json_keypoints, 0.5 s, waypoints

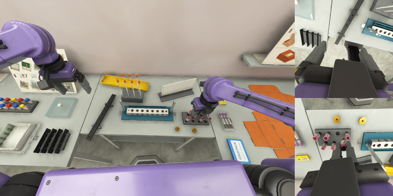R 357 -271 136, 1 0 -100, -9 100 0, 17. L 414 283 291, 0 0 -100, 0 -100 0, 94. Base. Head -3 56. Camera 120 -4 648, 56 -3 -83, -5 -100 0
{"right": {"points": [356.3, -271.2, 255.9, 358.6, -289.5, 135.9, 355.2, -252.8, 135.9]}, "left": {"points": [414.0, 282.8, 410.9, 414.1, 225.9, 290.8, 414.0, 339.9, 290.9]}, "base": [0.0, 0.0, 0.000], "head": [-0.048, 0.979]}

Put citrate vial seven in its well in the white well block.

{"right": {"points": [388.0, -148.0, 289.6, 395.2, -162.0, 169.5, 381.3, -133.3, 169.6]}, "left": {"points": [414.5, 283.5, 410.6, 414.6, 226.5, 290.6, 414.5, 340.5, 290.6]}, "head": [-0.047, 0.978]}
